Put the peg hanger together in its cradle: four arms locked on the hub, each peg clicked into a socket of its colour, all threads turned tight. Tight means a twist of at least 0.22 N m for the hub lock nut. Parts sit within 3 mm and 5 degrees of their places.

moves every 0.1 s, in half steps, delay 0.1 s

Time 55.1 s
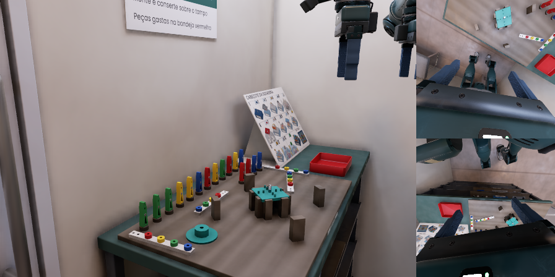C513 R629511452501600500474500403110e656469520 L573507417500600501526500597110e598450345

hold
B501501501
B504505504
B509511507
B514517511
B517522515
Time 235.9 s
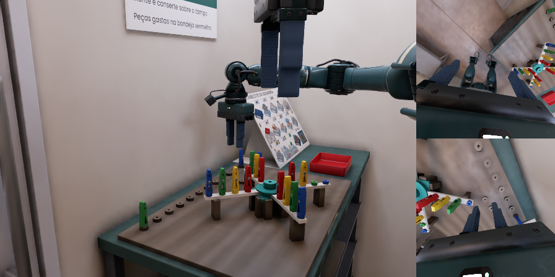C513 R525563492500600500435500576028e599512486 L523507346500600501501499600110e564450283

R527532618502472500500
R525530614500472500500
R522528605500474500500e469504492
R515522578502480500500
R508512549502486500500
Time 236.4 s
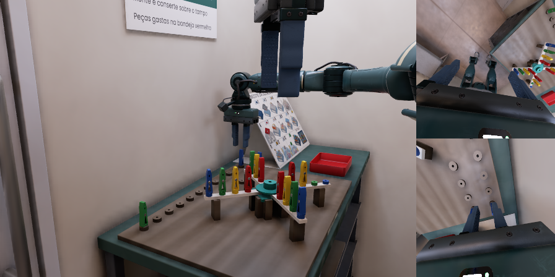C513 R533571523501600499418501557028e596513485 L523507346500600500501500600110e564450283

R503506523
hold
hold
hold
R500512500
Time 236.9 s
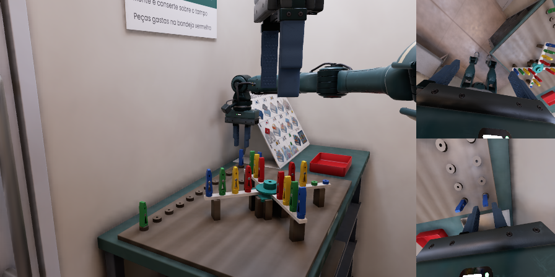C513 R534573530501600500414501552028e592514484 L523507346500600500501500600110e564450283

R500528500500502500500
R500542500
R500546500
R498536498
R500522500
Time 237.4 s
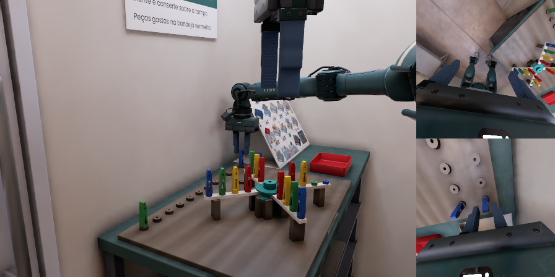C513 R534581530501600500415501552028e591517484 L523507346500600500501500600110e564450283

R500510500
hold
hold
R500500500500500500472
hold
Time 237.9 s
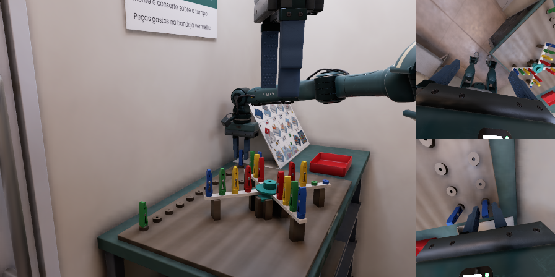C513 R534584530501600500415500552028e591518483 L523507346500600500501500600110e564450283

hold
hold
hold
hold
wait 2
R500484498
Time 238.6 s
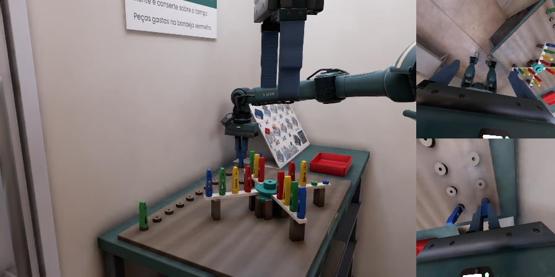C513 R534584530501600500415501552011e591518483 L523507346500600500501500600110e564450283

R499468490500496500500
R499460460500482500500
R501460424500466500500
R501460401500458500500
R500460393498454500500
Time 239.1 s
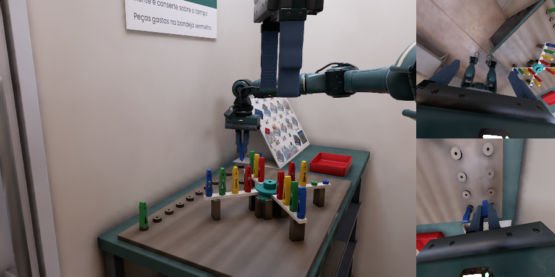C513 R534575518500600501407500536011e599514486 L523507346500600500501500600110e564450283

R498460391498452500500
R499460389498450498500
R500460391498452498500
R502464398498454500500
R499478417498464500500
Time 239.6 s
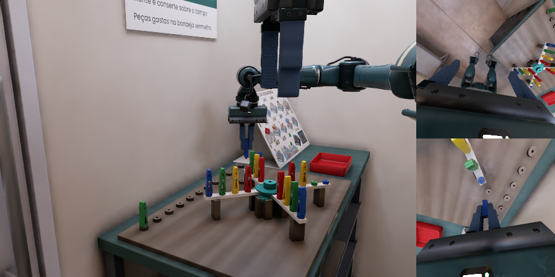C513 R534564489501600501400501492011e607510488 L523507346500600500501500600110e564450283

R498494443498474500500
R497508471
R499514490500496500500
R500510498
hold
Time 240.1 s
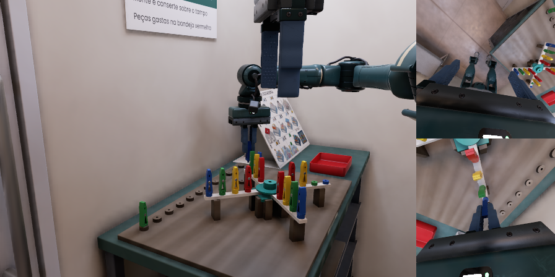C513 R534564478501600501403501476011e607510487 L523507346500600500501500600110e564450283

hold
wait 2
R500508502
R500516502
R500516500
R500510500
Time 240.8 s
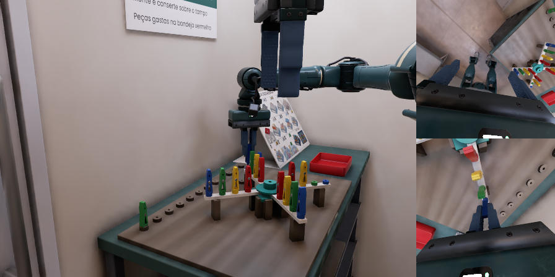C513 R534566479501600501403501476011e607510487 L523507346500600500501500600110e564450283

R500506500
R500506500
R500508500
R500510500
R502512500
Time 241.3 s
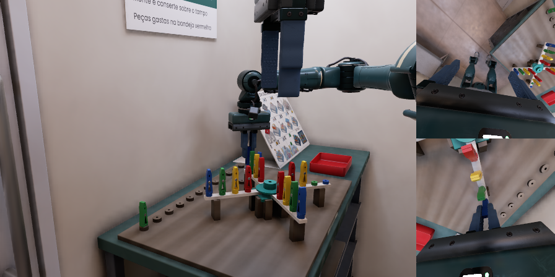C513 R534568479500600501403500476011e607510487 L523507346500600501501499600110e564450283

R502516500
hold
R500514500
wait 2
R500518500
R500522500
R500526500
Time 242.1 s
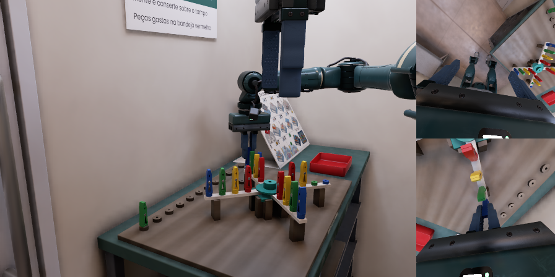C513 R534568479500600501403500476011e607510488 L523507346499600501501499600110e564450283

R500530500
hold
hold
R500512500
R500502500498500498517
R500500500
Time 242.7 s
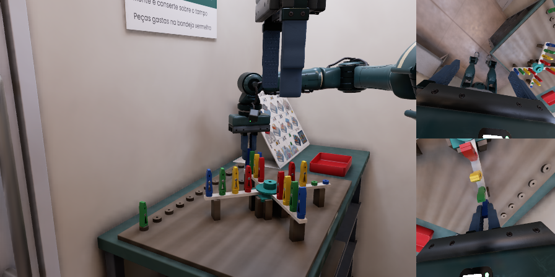C513 R534569479500600501403500476011e607511487 L523507346499600501501499600110e564450283

hold
hold
R502498500
R500490500
R500478500
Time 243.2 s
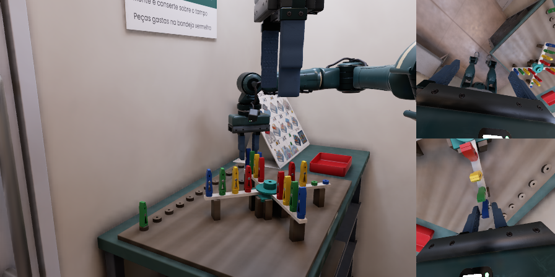C513 R534569479501600500403501477028e607511487 L523507346500600500501500600110e564450283

R500460500
R500450500
R500456500
R500472500
R498486500
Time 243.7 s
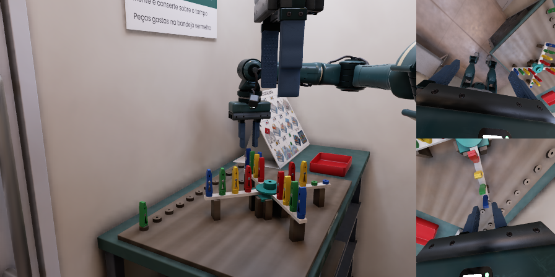C513 R534559479501600500403501477028e607510487 L523507346500600500501500600110e564450283

R500496500
hold
hold
B501502499
B505507496
B511515492
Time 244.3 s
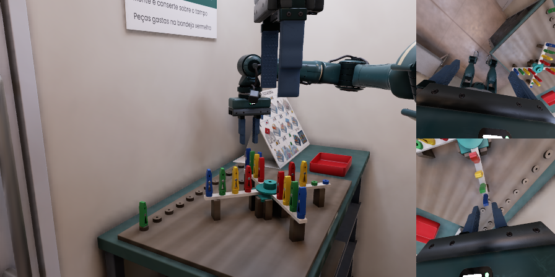C513 R534557479501600500403501477028e606510487 L523507346500600500501500600110e564450283

B516523488
B520528486
B522530484
B522531484
B521529485
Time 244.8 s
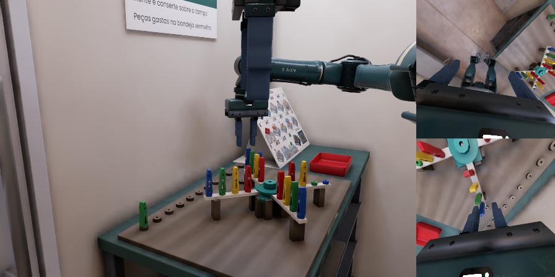C513 R530557470501600500402501481028e603510476 L514507339500600500506500600110e551450274

B518525487
B514518490
B508511494
hold
hold
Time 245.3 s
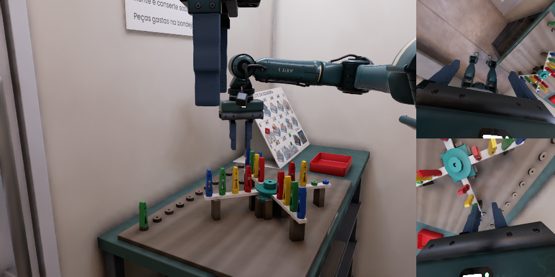C513 R526557463501600500401501485028e600510465 L503507332500600501510499599110e539450265

hold
hold
hold
hold
hold
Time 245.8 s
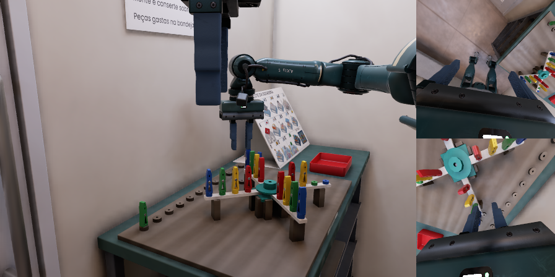C513 R526557463501600500401501485028e600510465 L504507332500600501510500599110e539450265

R503488508500502500500
R508478521500508500500
R520490553500518500500
R535512585500528500500
R541524601500534500500
